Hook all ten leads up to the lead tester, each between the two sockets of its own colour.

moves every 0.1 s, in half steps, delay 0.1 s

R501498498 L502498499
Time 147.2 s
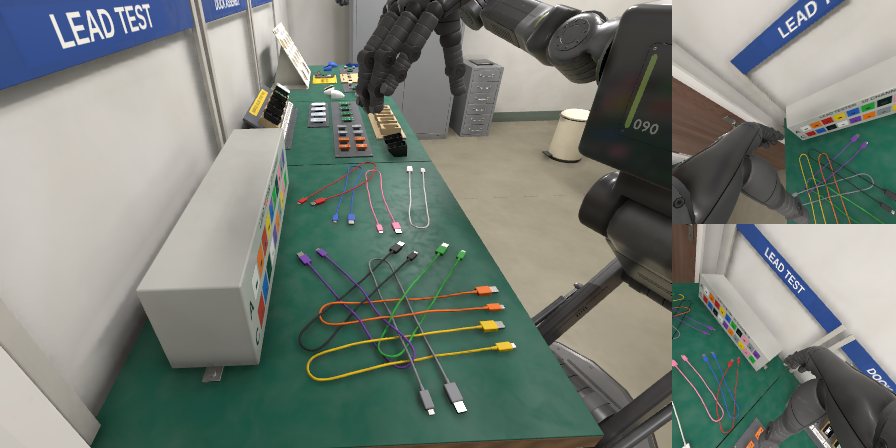C534 R517505470500600500407500463096t515488623i521606624m504606625r487607622l472604602e588509507 L520524351500600500593500537096t515512623i521394624m504394625r487393622l472396602e583503296

B500498495
B501494482
L502498499 B502489465
B503485449
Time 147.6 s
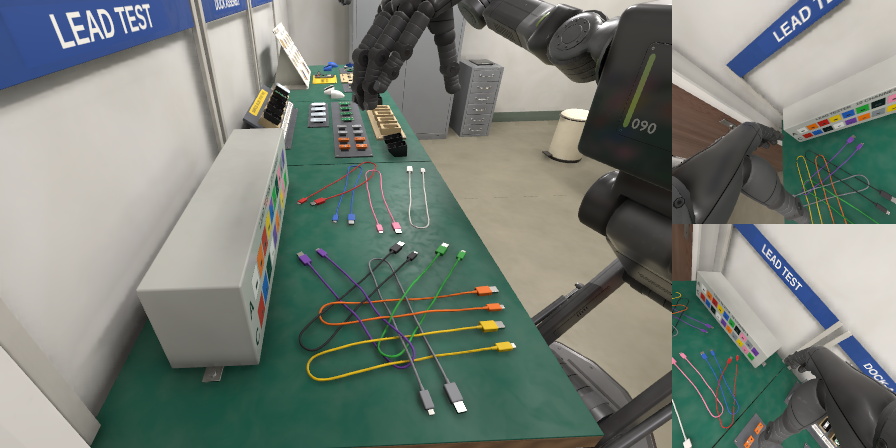C534 R519505475500600500406500466096t515488623i521606624m504606625r487607622l472604602e590509509 L519524356500600501594500534096t515512623i521394624m504394625r487393622l472396602e580503299

B504481439
B504480435
R503496497 B504480435
B503482441
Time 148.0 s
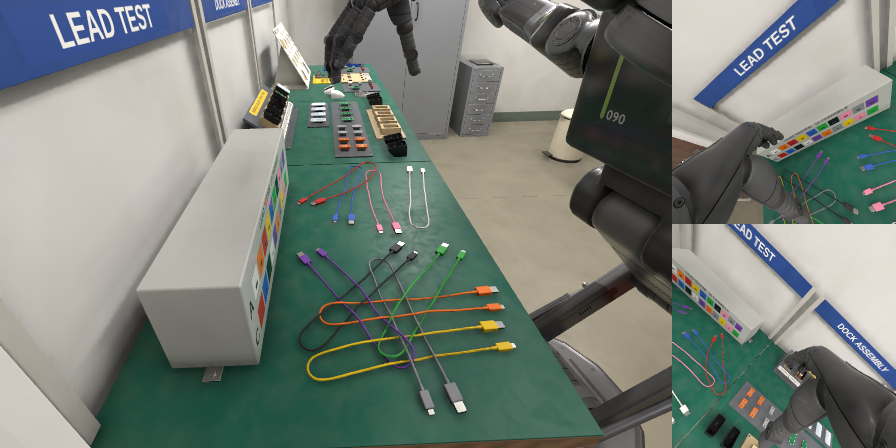C534 R531506501500600500402500482096t515488623i521606624m504606625r487607622l472604602e609510522 L512525383500600500598500519096t515512623i521394624m504394625r487393622l472396602e563503317

B502485454
B502490469
B501496486
R500496494
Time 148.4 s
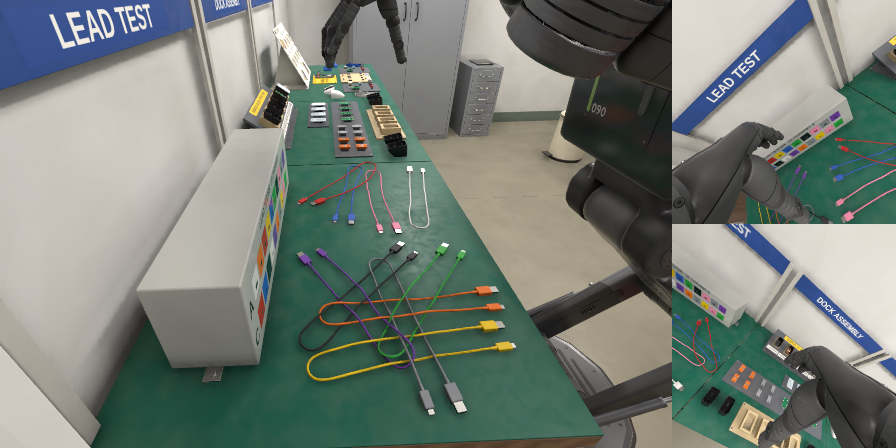C534 R547506522500600500400500496096t515488623i521606624m504606625r487607622l472604602e626509531 L511524409500600500600500504096t515512623i521394624m504394625r487393622l472396602e551503334

hold
hold
hold
hold
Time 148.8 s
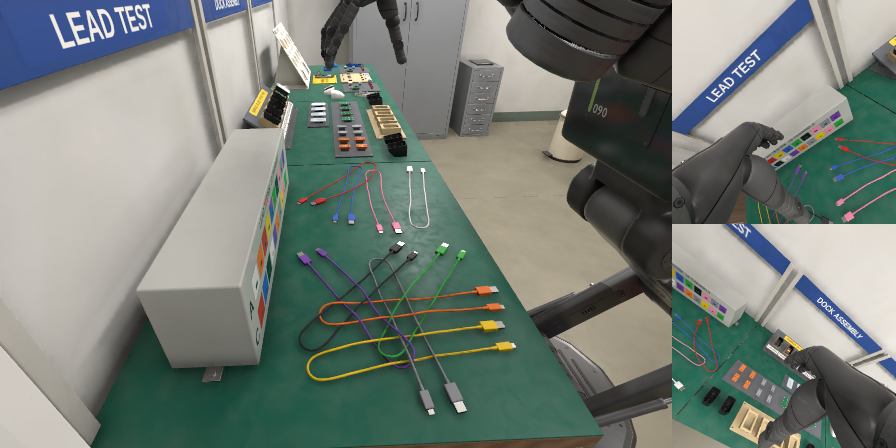C534 R547505520500600500400500496096t515488623i521606624m504606625r487607622l472604602e627509531 L511524407500600500600500504096t515512623i521394624m504394625r487393622l472396602e551503335

hold
hold
hold
R501502498 L501504498e495520510
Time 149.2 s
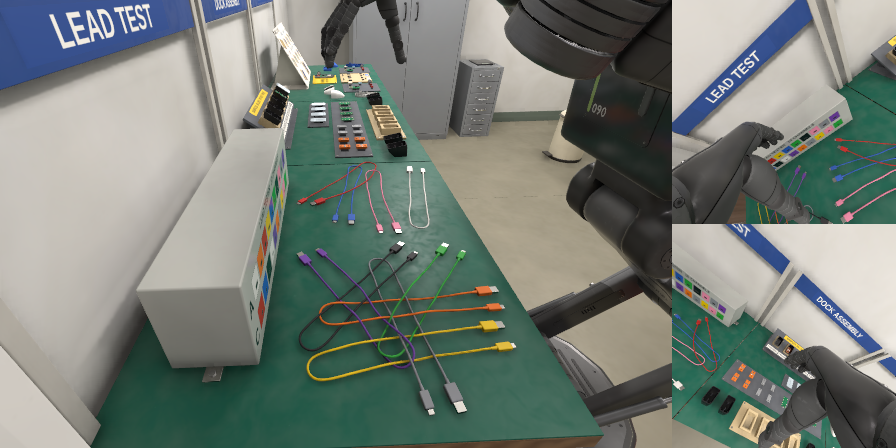C534 R547505521500600500400500496096t515488623i521606624m504606625r487607622l472604602e627509531 L511524408500600500600500504096t515512623i521394624m504394625r487393622l472396602e551503335

R499516498e496520501 L500518500e484562522
R498532499e492536500 L498534501e475602535
R498536499e489546499 L498538499e475612541
R501526498e490540501 L501528498e481582535
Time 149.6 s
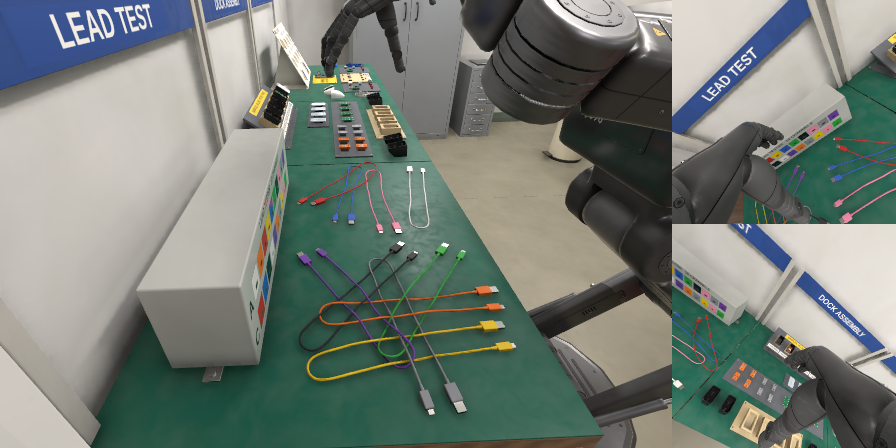C534 R547510521500600500400500496096t515488623i521606624m504606625r487607622l472604602e626513532 L510529408500600500600500504096t515512623i521394624m504394625r487393622l472396602e548514338

Re494520500 L505506496e493532519
R508494498 Le500500506
hold
hold
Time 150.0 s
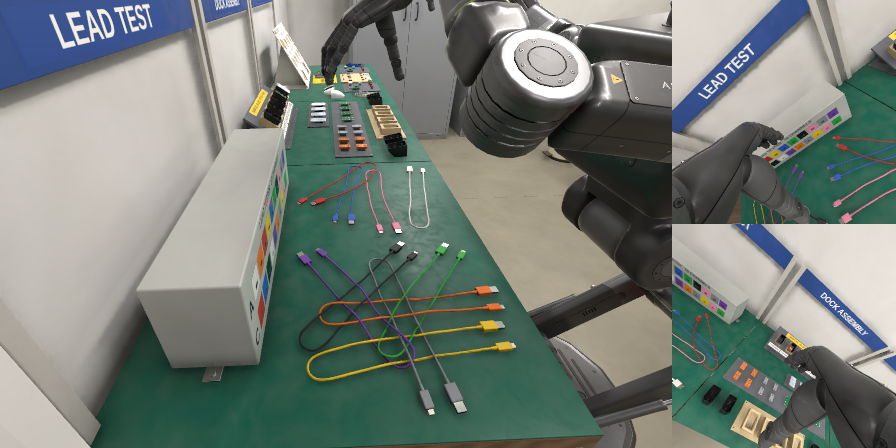C534 R547512521500600500400500496096t515488623i521606624m504606625r487607622l472604602e625518532 L511531408500600500600500504096t515512623i521394624m504394625r487393622l472396602e546524342

hold
hold
Lm500502500
Li498500500m500519499r500511501l500502501
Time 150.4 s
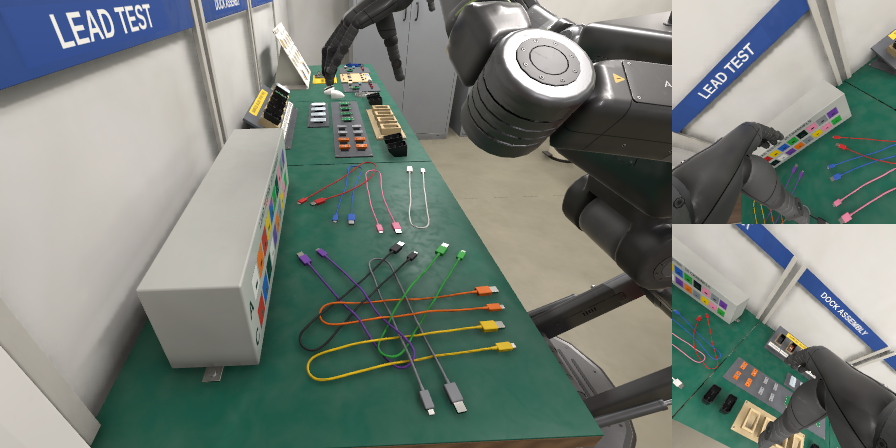C534 R547512521500600500400500496096t515488623i521606624m504606625r487607622l472604602e625518532 L511531408500600500600500504096t515512623i521394624m504394625r487393622l472396602e546524342

Li496500500m500544485r500542494l502524507
Li495500500m501555462r502563467l506554496
Lm502540457r503550448l507560468
Li498500500m502517470l505537455
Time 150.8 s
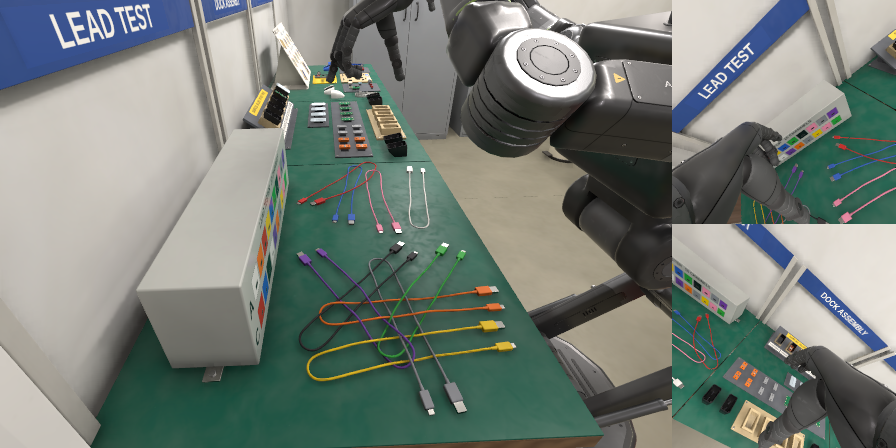C534 R547512521500600500400500496096t515488623i521606624m504606625r487607622l472604602e625518532 L511531408500600500600500504076t515512623i517395624m505448599r488451602l476439605e546524342

Ll501511465
Lm500501494l500500486
Lm500500495r500499495l500499494
Rm500498500
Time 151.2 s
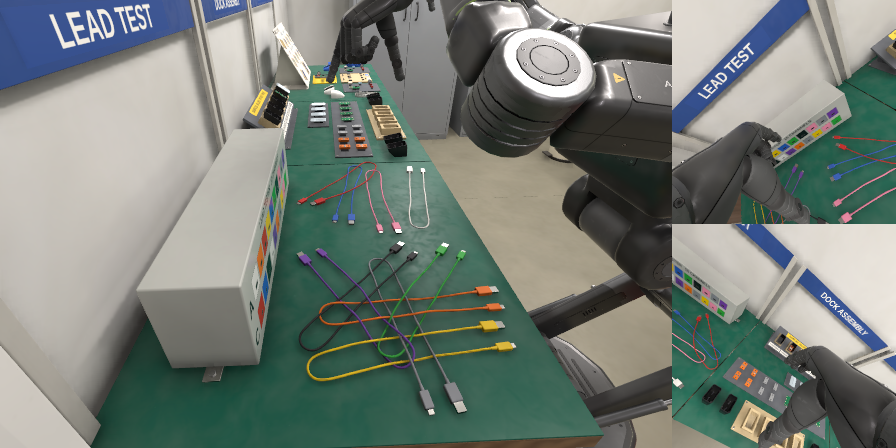C534 R547512521500600500400500496096t515488623i521606624m504606625r487607622l472604602e625518532 L511531408500600500600500504072t515512623i515395624m506457577r490461570l478462562e546524342

Ri498500500m500481499r500489501l500498501 Lr500500498
Ri496500500m500456485r500458494l502476507 Lr500500499
Ri495500500m502445462r502437467l506446496
Rm502460457r503450448l507440468
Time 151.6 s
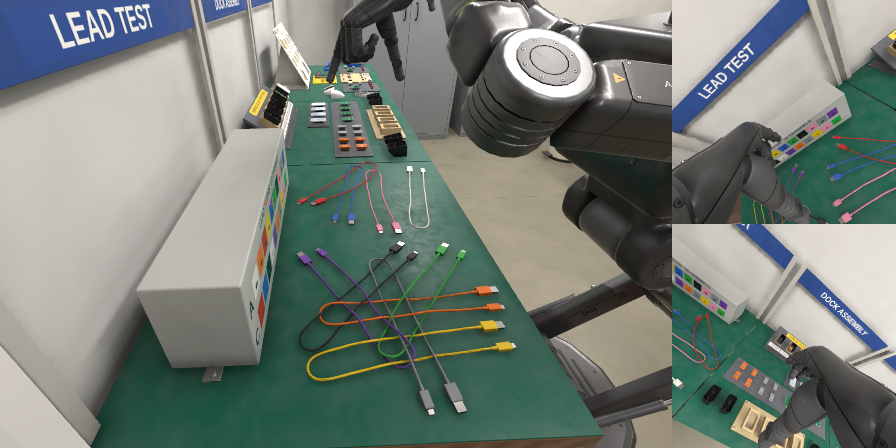C534 R547512521500600500400500496085t515488623i518605624m504571617r487576620l473588608e625518532 L511531408500600500600500504072t515512623i515394624m506457574r490460567l479461560e546524342

Ri498500500m502483470l505463455
Rl501489465
Rm500499494l500500486
Ri500499500m500500495r500501495l500501494
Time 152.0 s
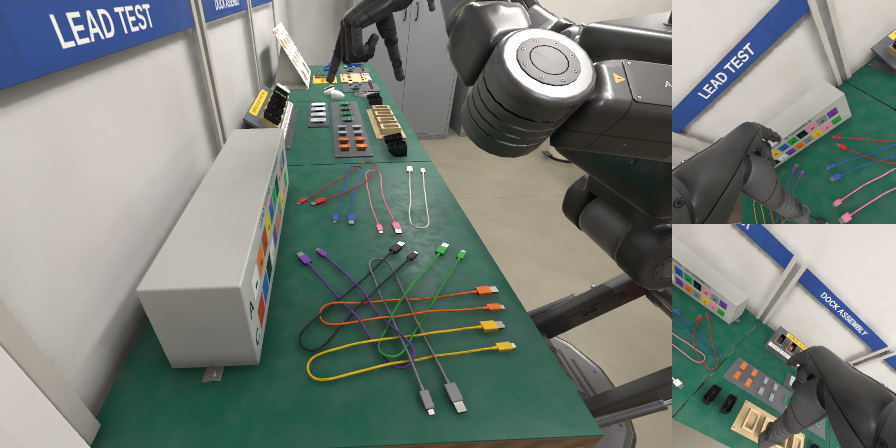C534 R547512521500600500400500496071t515488623i515605624m506543579r490539571l478538564e625518532 L511531408500600500600500504072t515512623i515394624m506457574r490460566l479461560e546524342

R499502490501494502500t500506501i500494501 L501502496500506500500t500494502i500505502e500498494
R496512480503486503500t500511501i500489501 L498510492499514502500t500489502i500511502e500494479
R493524469506476505500t500512501i500486498 L492518486497524503500t500489501i500511501e500492460
R492532459506470506500t500511499i500486492 L488526483495530504500t500490499i500512496e502496451
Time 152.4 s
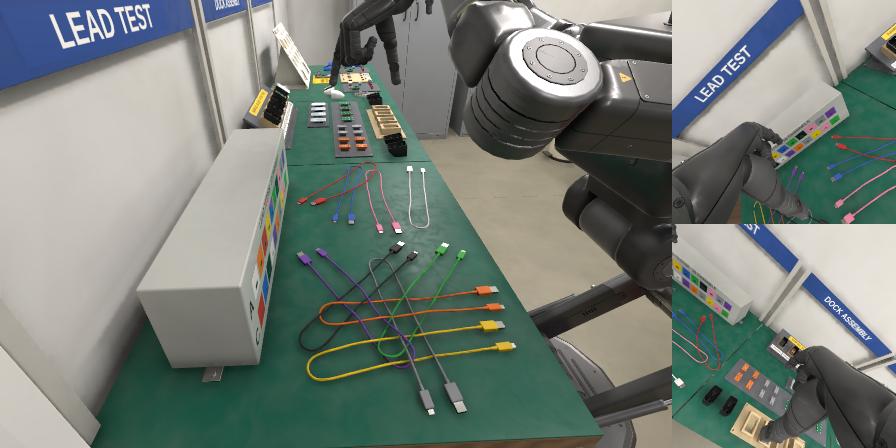C534 R546514519499600501401499490058t515496624i515596625m506543574r490540566l479539560e623520532 L510533407499600499600501498059t515504625i515403626m506457574r490460566l479461560e546524340

R490534453507464508500t500511493i500486485 L488528481495534504500t500492495i500510491e504500444
R487536452507462508500t500513485i500489486 L490530480495538504500t500490490i500512484e506498444
R488538453509462508500t500510484i501490491e454564493 L489530478497538503500t501488483i501511486e507506448
R490538453509462508500t501509489i502490497e475548493 L489528478497538503500t500490487i501510492
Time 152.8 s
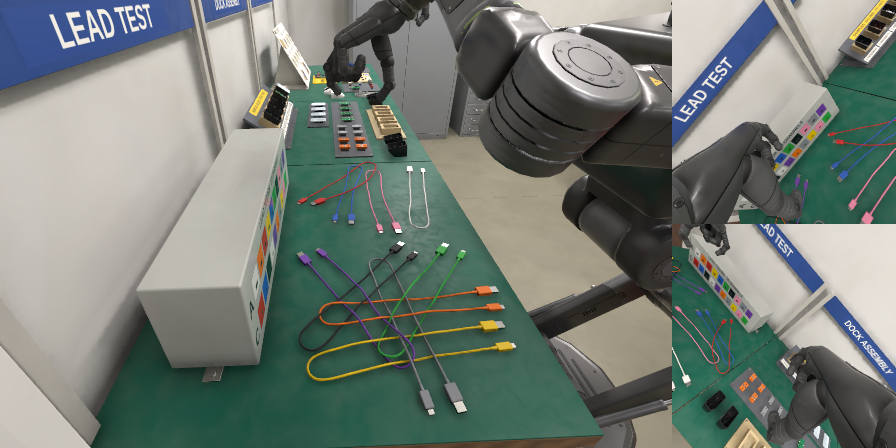C534 R543522511492600505406494466033t516513614i516577609m506543574r490540566l479539560e613535532 L507539404496600496596502474038t516491618i516420613m506457574r490460566l479461560e547523329

R490538453509462508500t501511495i501491499e486542494 L490530480495538504500t500489492i501510498
R489538451507462508500t501510499e483542493 L490532482495538504500t500490497i501511499
R487538452507462508500t501509500e483542491 L488530481495538504500t501489499i501511500
R489538451507462508500t500505498i501492497m500500499r500500498l500500499e494532494 L487530479495538504500t502492500i501505500
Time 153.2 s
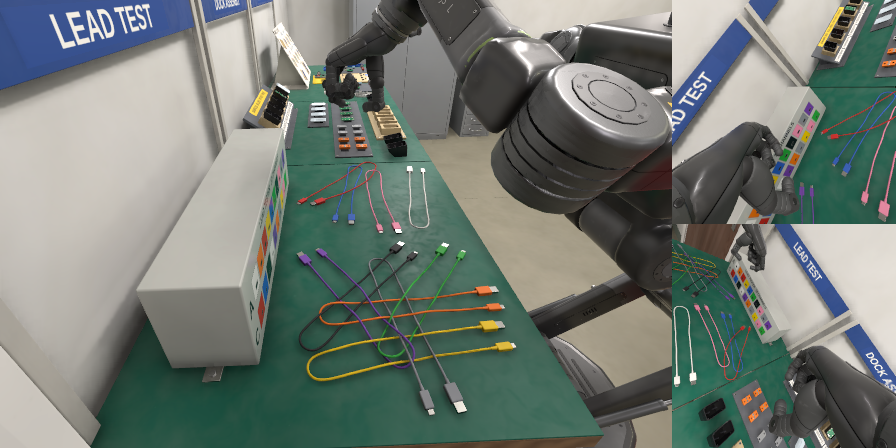C534 R541530502485599507419492442016t517524607i517567608m506543574r490540566l479539560e608544531 L505545400493600494586503449017t516477607i517433608m506457574r490460566l479461560e548528321

R490538453507462508500t500495499i500498500m500501500r500500499l501500500e501524496 L488528481497538503500t501494500i500503500
R490538453507462508500t500499500i500499501r500500501 L490530480497538503500t500495500
R489538451507462508500t501502501m500500501r500500501 L488528481495538506500t500498497i502510496m500500499r500500499l500500499
R489538451509462508500t501503500 L488530481495538506500t500502500i500501500m500499500r499500500l501500500
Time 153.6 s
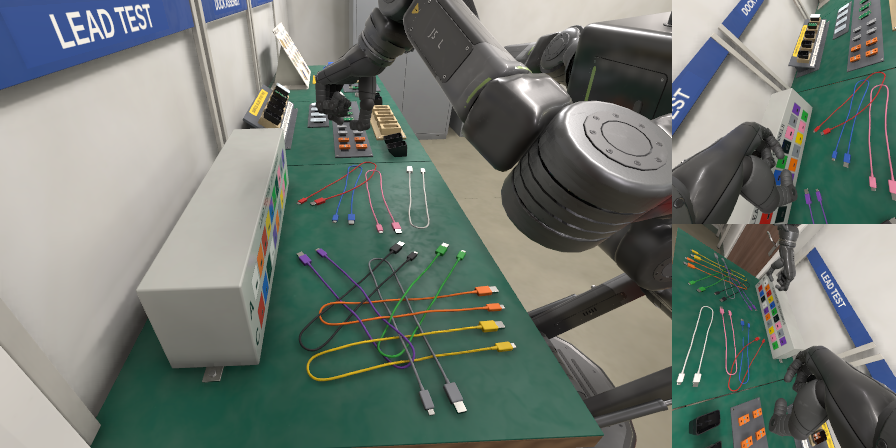C534 R538538492478597507437491423014t517525606i518565608m506544574r490540566l479539560e607549530 L502551396489599493570503428006t517469607i518437608m506457574r490460566l479461560e550534315

R489538451509462508500t500503499i500497499 L488530481495538504500t500500499i500501500r499500500
R490538453507462510500t501512495i502488494m500500498r500500498l500500498 L490530480495538504500t500499501i499496502m500500501r500500501
R490538453507462510500t500501500i500501500m500501500r499500500l499500500 L490530480495538504500
R490538453507462508500i499504502m500500501 L487530479495538504500
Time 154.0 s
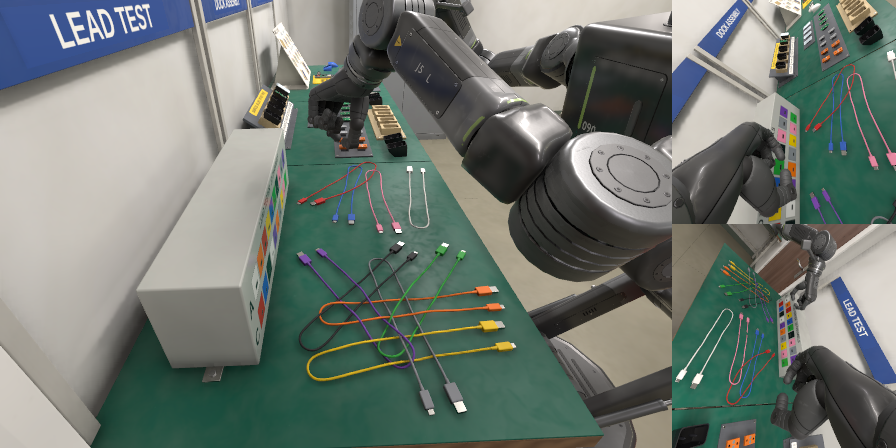C534 R535546483470595506460493409002t518534604i519558605m506543573r490540565l479539559e605554528 L499558393484598493549502413006t517468606i518439608m506456574r490460566l479461560e551539311

R490536453507462508500m500500501r500500501l500500501 L488528481497538505500
R490538453507462508500 L490530480498538507500
R490536455507464508500 L490530480500538506500
R491534457507466508500 L490530480502538506500
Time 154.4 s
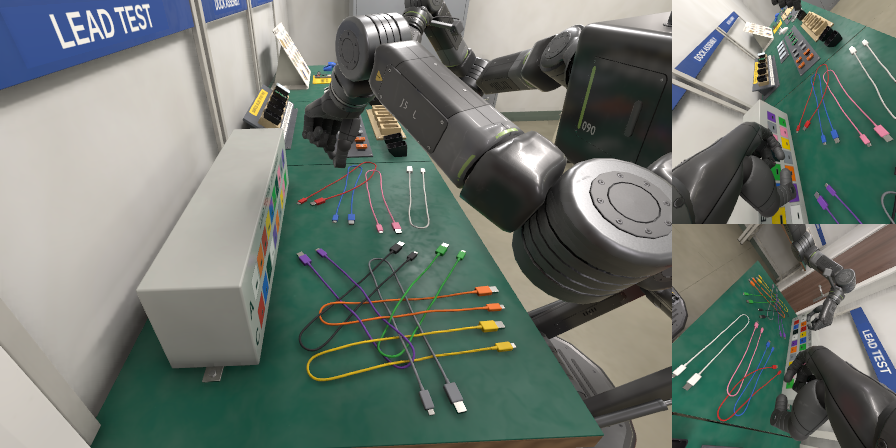C534 R532554474463593502485496401010t518529606i517564608m506544574r490540566l478539560e600559525 L496564389479598496524501403005t517468606i518438608m506457575r490460567l479461560e552543309

R493526464506472506500 L488530481502538506500
R496520474504480505500 L488530481502538506500
R499510484503488503500 L490530480502540506500e503514503
L490530480502540508500e501512504
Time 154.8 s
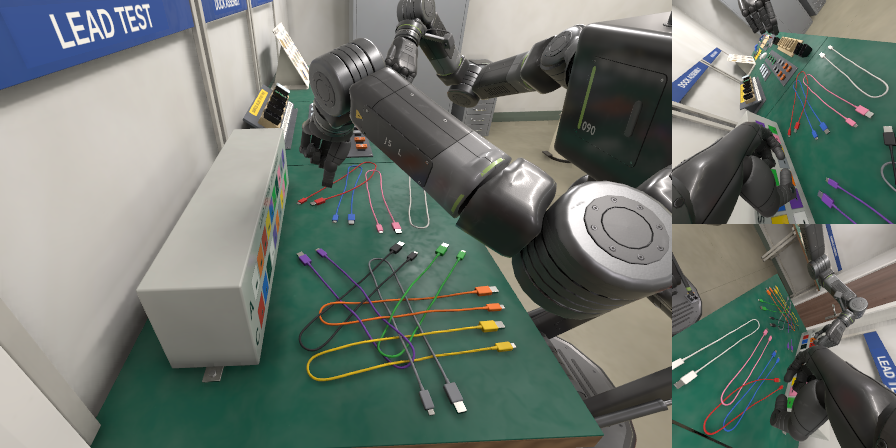C534 R530560467460591498503500400010t518529606i517564608m506544574r490540566l479539560e596563522 L493571386475597503498503400005t517468606i518438608m506457575r490460567l479461560e553548309

L490530480502538508500
R501498498 L490530480502538506500
L488528481502538506500
L488530481502538508500
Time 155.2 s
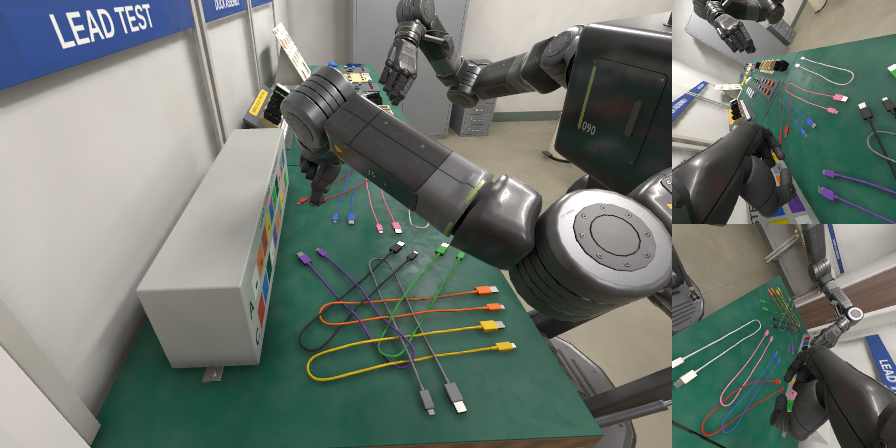C534 R530560467459591499504500400010t518529606i517564608m506544574r490540566l479539560e595563522 L491577383473596512471503404005t517468606i518438608m506457575r490460567l479461560e553550310

L490530480502538508500
L490528480502538506500
L488530481502538506500
L488530481502538506500
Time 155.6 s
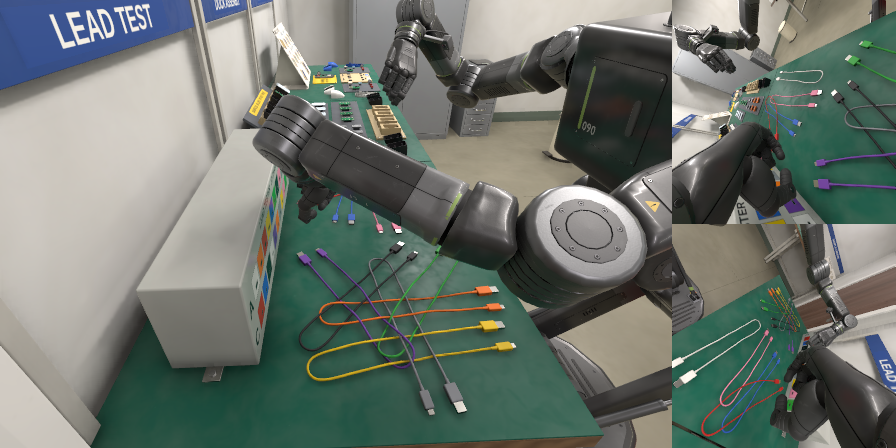C534 R530560467459591499504500400010t518529606i517564608m506544574r490540566l479539560e595563522 L488583379473594520447503415005t517468606i518438608m506457575r490460567l479461560e552552315

L489530478502538508500
L489528478502540508500
L490528480502536506500
L489524485502534506500
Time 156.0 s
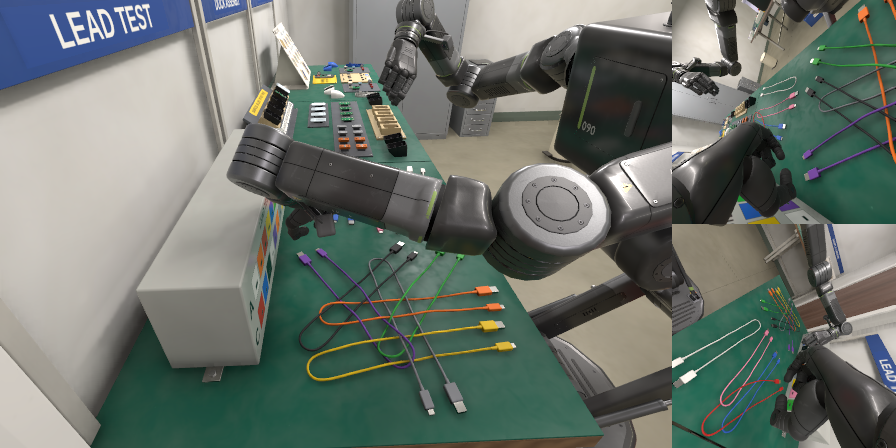C534 R530560467459591499504500400010t518529606i517564608m506544574r490540566l479539560e595563522 L485590376476592529427502432005t517468606i518438608m506457575r490460567l479461560e549550323

L492520486502528506500
L497514489499520504500
L502508491499512502500
L503502495
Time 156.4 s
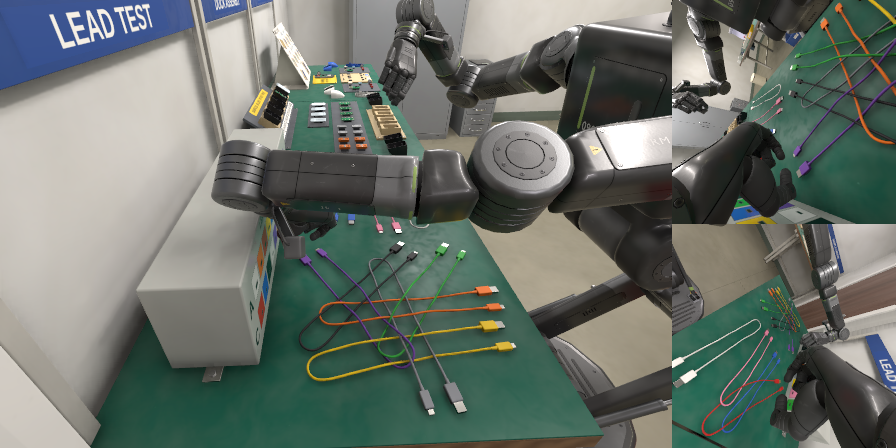C534 R530560467459591499504500400010t518529606i517564608m506544574r490540566l479539560e595563522 L484594374478592534416501445005t517468606i518438608m506457575r490460567l479461560e546544336

Lr500500499
hold
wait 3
R504496499
hold
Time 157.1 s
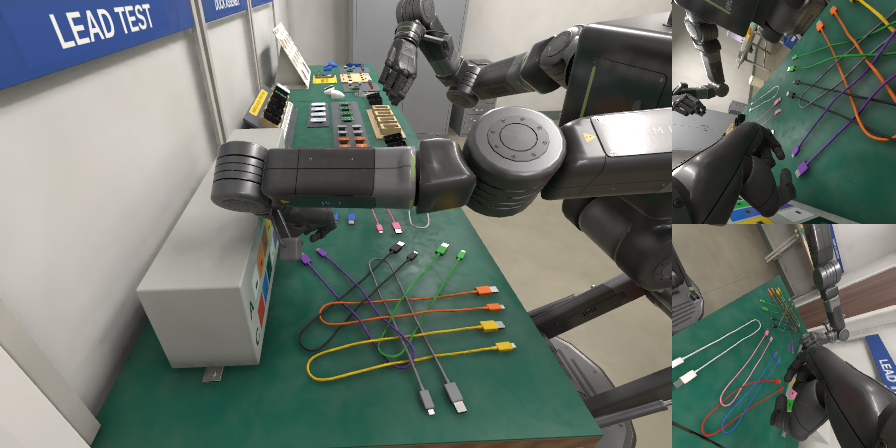C534 R530560467459591499504500400010t518529606i517564608m506544574r490540566l479539560e595563522 L484594374479592534415500447005t517468606i518438608m506457575r490460566l479461560e546542341

R503496497
hold
hold
L504500499501500502500e501510483
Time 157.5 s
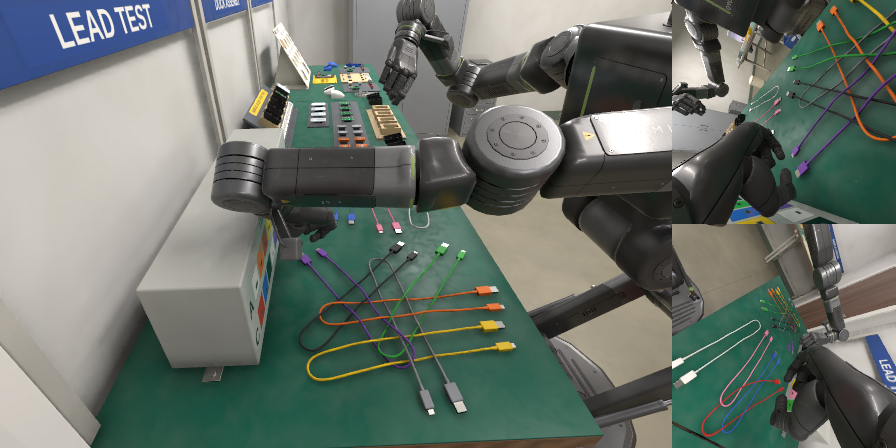C534 R531560467459591498504500400010t518529606i517564608m506544574r490540566l479539560e595563522 L484594374479592534415500447005t517468606i518438608m506457574r490460566l479461560e546541341

L504508499502500508500e505534446
L506520500504502513500e512552423
R503498497 L508532500506504521500
L511540503508504525500
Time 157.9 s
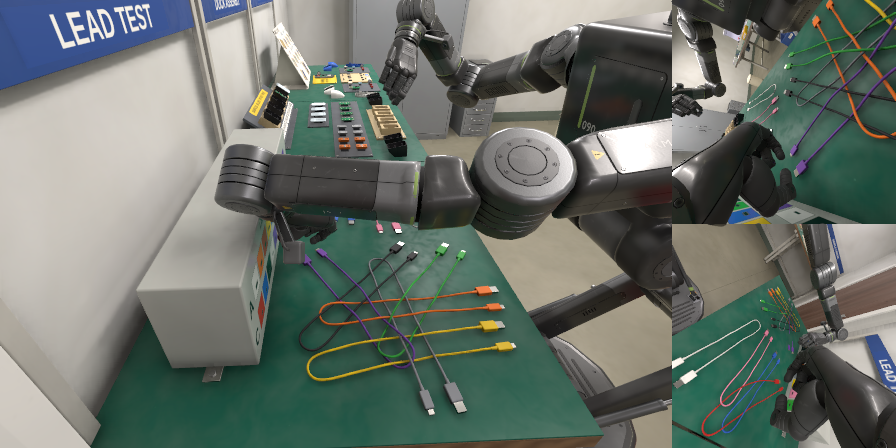C534 R531560467459591498504500400010t518529606i517564608m506544574r490540566l479539560e595563522 L484596374475590535415497447005t517468606i518438608m506457575r490460566l479461560e547547332

L509538503508504525500
L509532503506504521500
L505524503504504513500
L504520499502502508500
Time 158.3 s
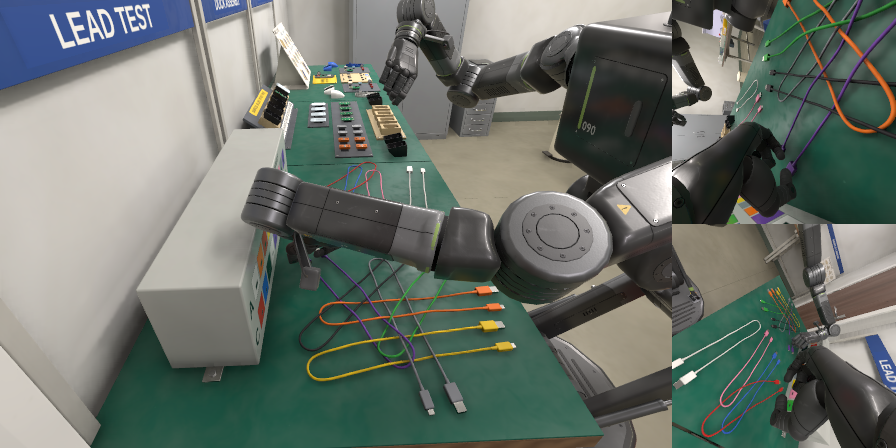C534 R531560467459591498504500400010t518529606i517564608m506544574r490540566l479539560e595563522 L485604375462583540415485449005t517468606i518438608m506457575r490460566l479461560e552558320

L502518499
L501518498
L501512498
L501512498
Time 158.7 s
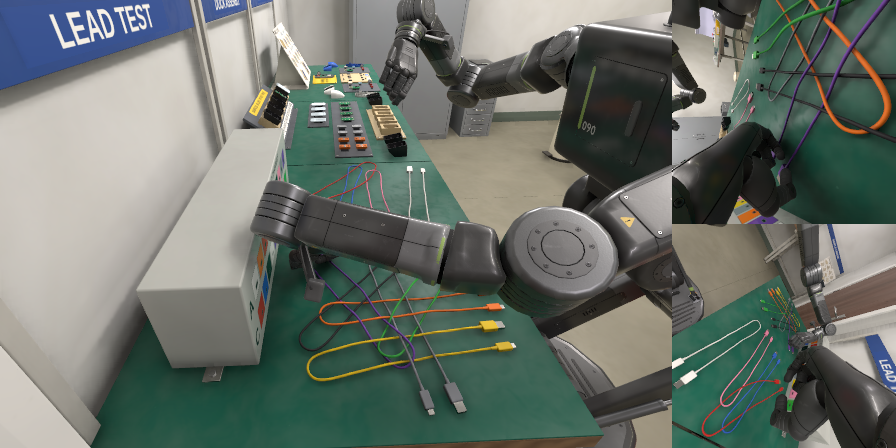C534 R531560467459591498504500400010t518529606i517564608m506544574r490540566l479539560e595563522 L485607375459582541415483450005t517468606i518439608m506457574r490460566l479461560e553560319

hold
hold
L505504482
L510498470i499498501
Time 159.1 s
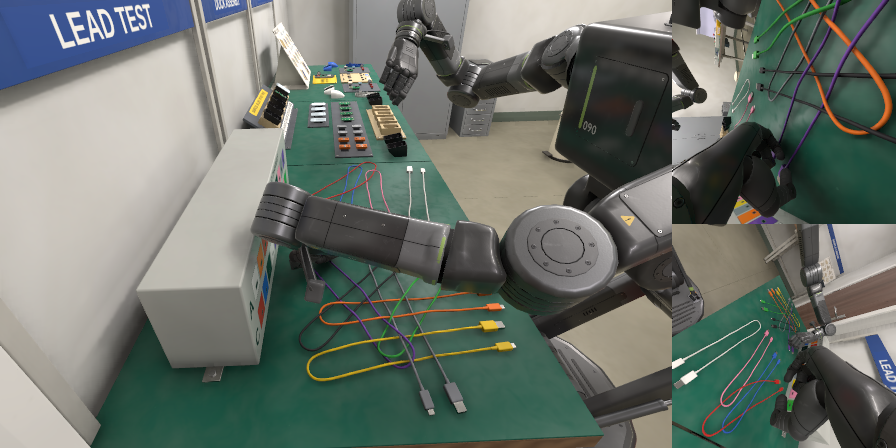C534 R531560467459591499504500400010t518529606i517564608m506544574r490540566l479539560e595563522 L485607376459582541415484450005t517468606i518439607m506457574r490460566l479461560e553560320

L512504469
R503496497500500500500 L509510481i500498501
L506516492
L502520499
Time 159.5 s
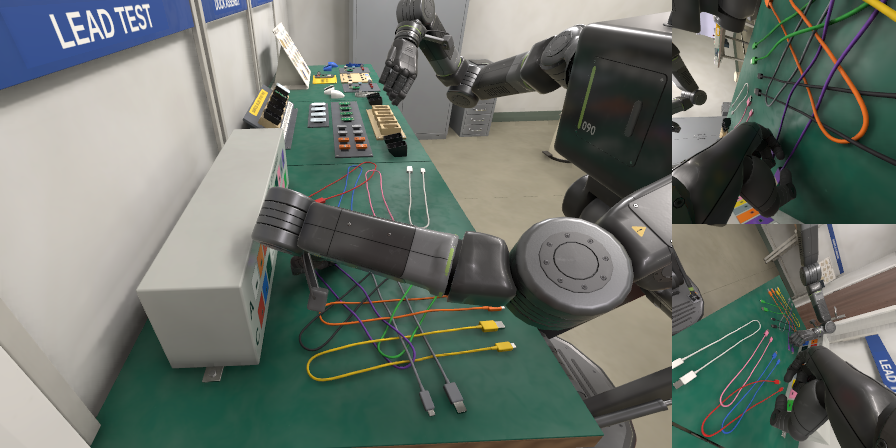C534 R531560467459591498504500400010t518529606i517564608m506544574r490540566l479539560e595563522 L486607372459581541415483449006t517468606i518438607m506457574r490460566l479461560e554561316

L499522504
L494520508i499497503
L489520512i499496505
L486520517
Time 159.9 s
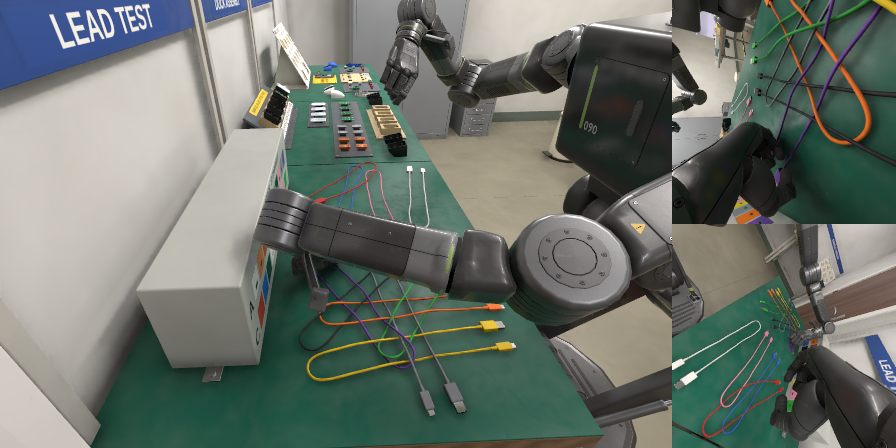C534 R531559467459591498504500400010t518529606i517564608m506544574r490540566l479539560e595563522 L486608372460582541415484449005t517468606i519440605m506457574r490460566l479461560e554561317

Li498495506
Li498494507
Li498493507
Li498492507
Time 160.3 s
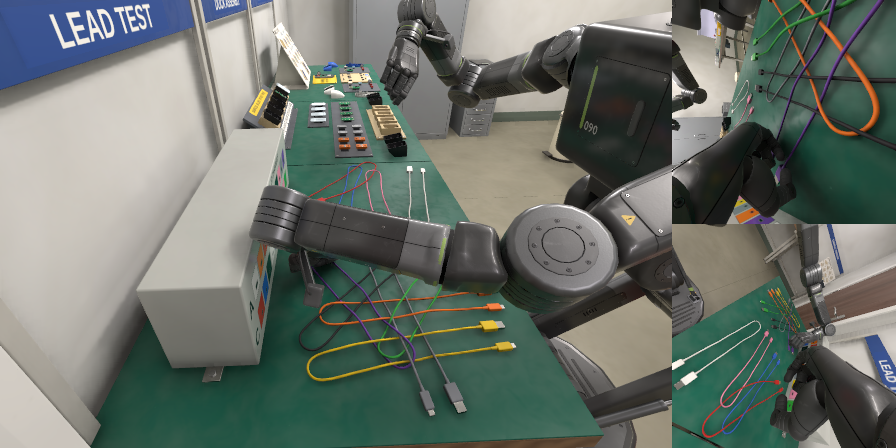C534 R531560467459591498504500400010t518529606i517564608m506544574r490540566l479539560e595563522 L485608374460582541415484450004t517468606i519441605m506457574r490460566l479461560e553560320

Li498491507
Lt500495500i499501504
L497522503i500502503
Li500502502
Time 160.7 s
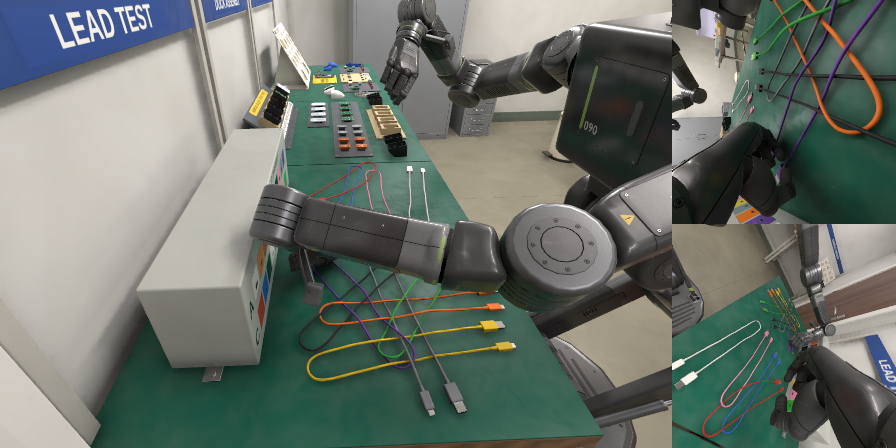C534 R531560467459591498504500400010t518529606i517564608m506544574r490540566l479539560e595563522 L485608375460582542415484450001t517466606i519442606m506457574r490460566l479461560e553560320

Lt500497500i500502503
hold
Lt500498500i500502503
Lt500497500
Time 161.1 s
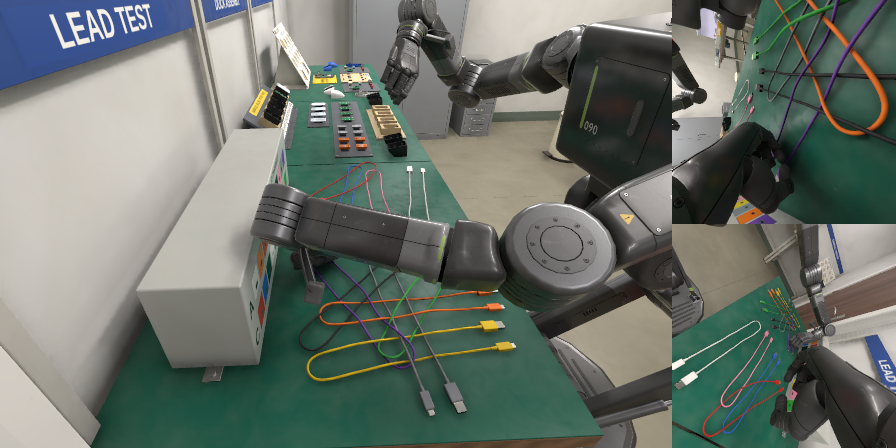C534 R531559467459591498504500400010t518529606i517564608m506544574r490540566l479539560e595563522 L485608375460582542415484450000t518462606i519446605m506457574r490460566l479461560e553560321

Lt500496500i500502502
Lt500496500
Lt500496500i500502502
Lt500501500
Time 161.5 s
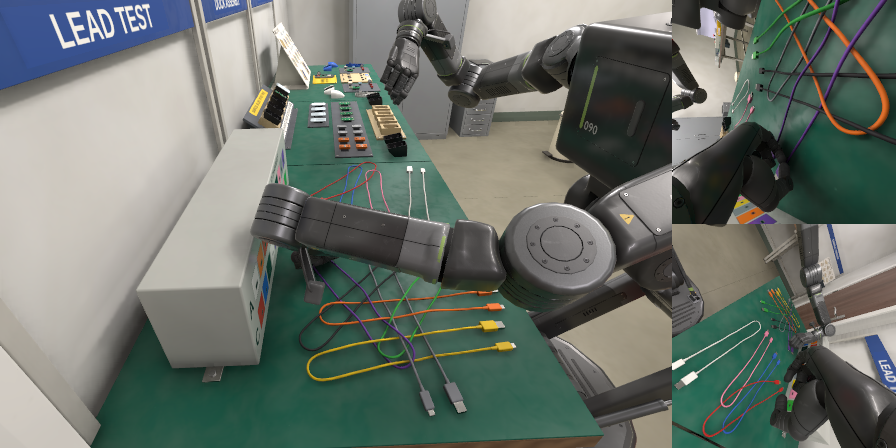C534 R531559467459591498504500400010t518529606i517564608m506544574r490540566l479539560e595563522 L485608375460582542415484450000t518459607i519446606m506457574r490460566l479461560e553560321

Lt500499498i500499501
Lt500495497i500502500m500500498r500499498l500500498
Lt501492496i501505499m500500497r500500497l500500497
Lt501492496i501505499m500500497r500500497
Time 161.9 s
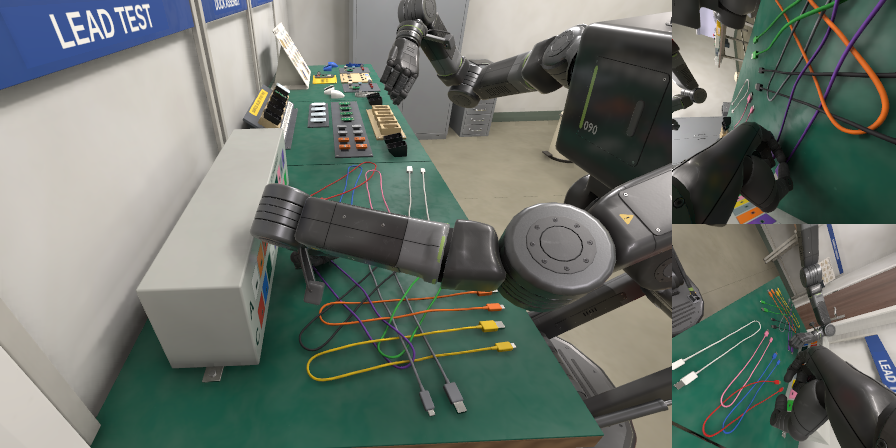C534 R531559467459591498504500400010t518529606i517564608m506544574r490540566l479539560e595563522 L485608375460582542415484450000t518459606i519446605m506457573r490460565l479461559e553560321

L495520497m500500497r500500497l501500497
Lm500500497r500500497
L494520500m500500497r500500497l501499498
Lm500500497r500500497l500500498
Lm500500497l500500498
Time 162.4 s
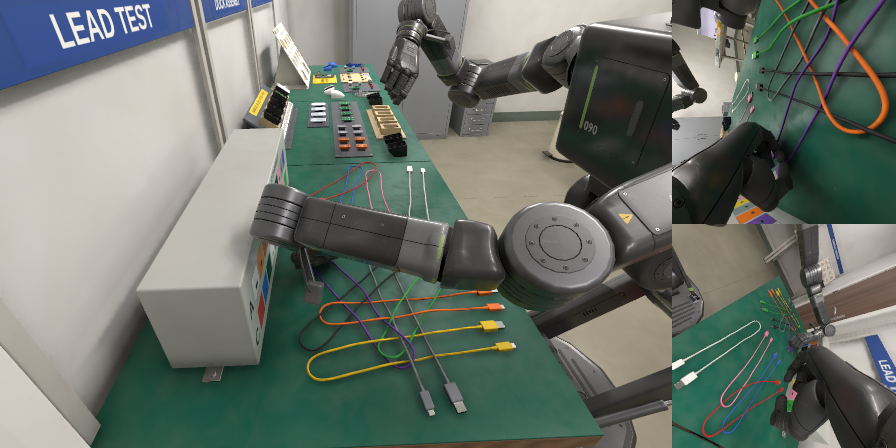C534 R531559467459591498504500400010t518529606i517564608m506544574r490540566l479539560e595563522 L485608375460582542415484450000t518459606i519446605m507456569r490460561l479461555e552560321

L494520500m500500497r500499497l500500498
Lm500500497l500499498
L492520500
L494520500m500499498r499499499l500499499
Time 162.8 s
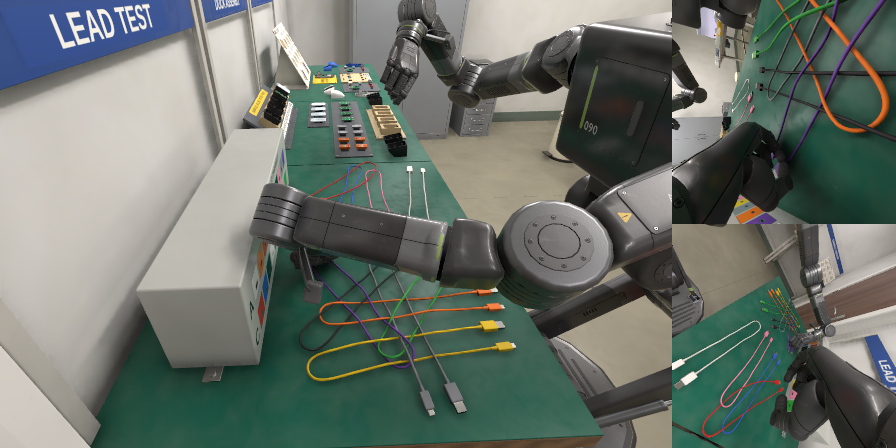C534 R531559467459591498504500400010t518529606i517564608m506544574r490540566l479539560e595563522 L485608376460582542415484450000t518459606i519446605m507456565r490459557l479460552e552560321

L496516499l500499499
L498508499m500499499r500499499
L498498499r500498499l500499499
L498486499l500499500
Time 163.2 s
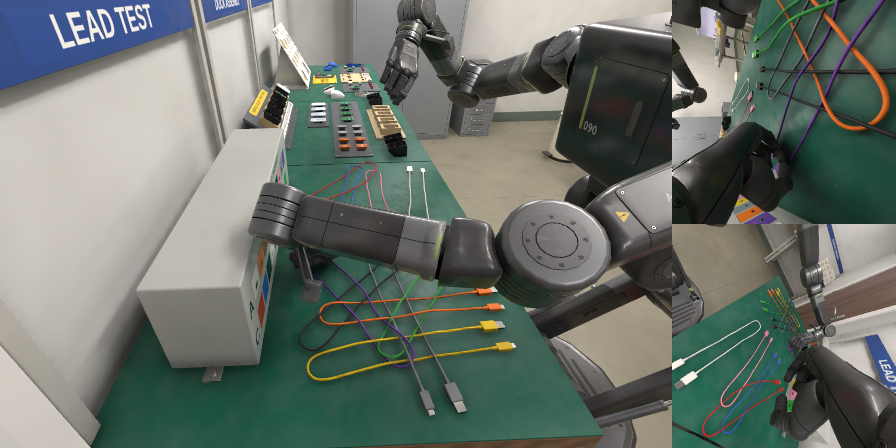C534 R531560467459591498504500400010t518529606i517564608m506544574r490540566l479539560e595563522 L484607376460582541415484450000t518459606i519446606m507455563r490458556l478459551e552560322

L498472499
L502462499t501493496
L504468499t500495497i500502500
L504482499t500496498m500500501r500500501
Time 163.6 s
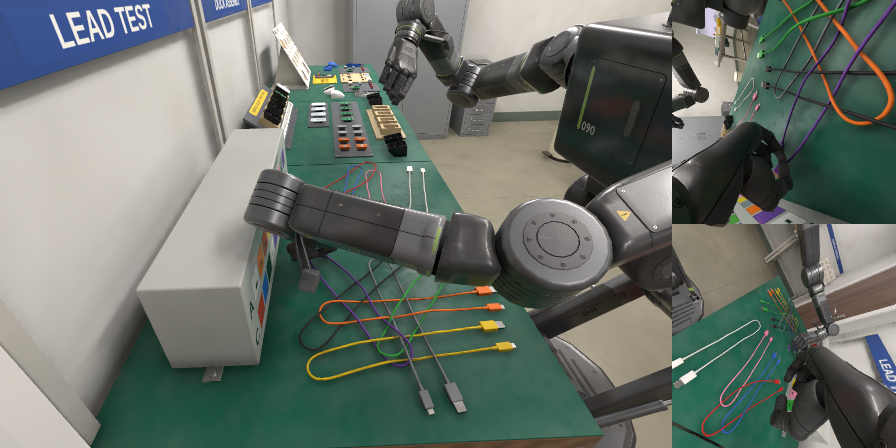C534 R531560467459591498504500400010t518529606i517564608m506544574r490540566l479539560e595563522 L484603376459582541415483450000t518459607i520446606m507455563r490457556l478458551e552558321

R501498498 Lr500501501l501501501
Lm500500502r500501501
Lt501496497
Lr500500501l500500501
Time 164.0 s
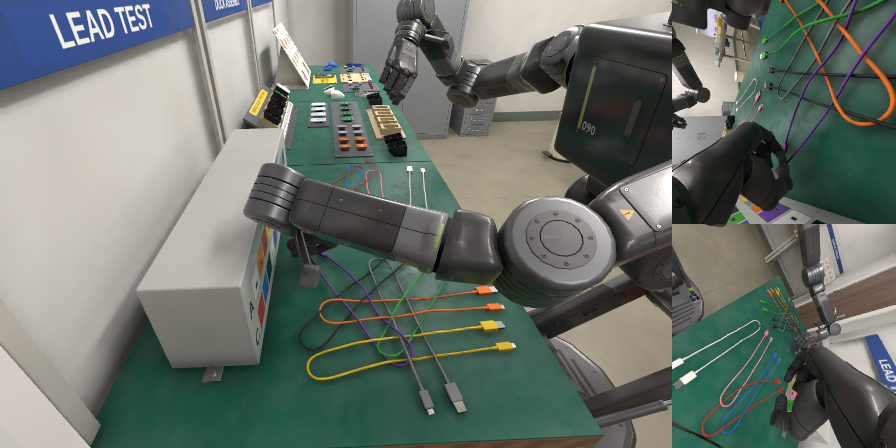C534 R531560467459591498504500400010t518529606i517564608m506544574r490540566l479539560e595563522 L484601376459582541415483450000t517459607i519446607m507455564r490458557l478459552e552558320

hold
hold
hold
L503498497e499492496
hold
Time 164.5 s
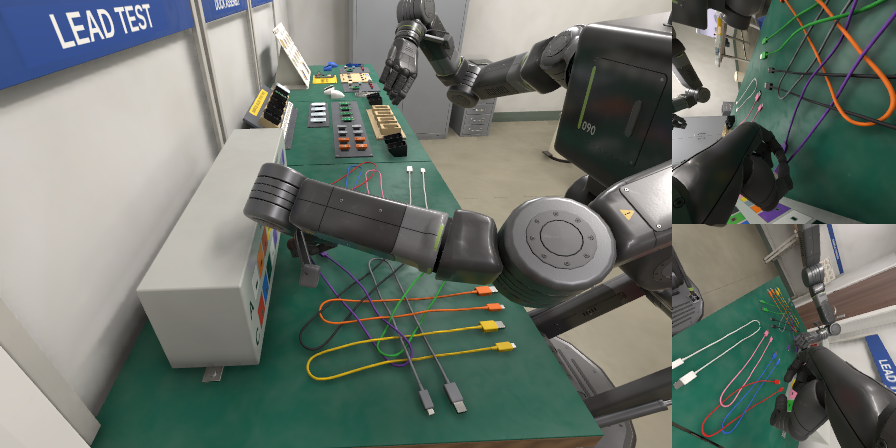C534 R531560467459591498504500400010t518529606i517564608m506544574r490540566l479539560e595563522 L484601376459582541415483450000t517459607i519446607m507455565r490458558l478459553e552558320

hold
hold
L505494490501492496500t501494497i501504499m500501501
L510490484500482492500t501490494i501508496r500500501
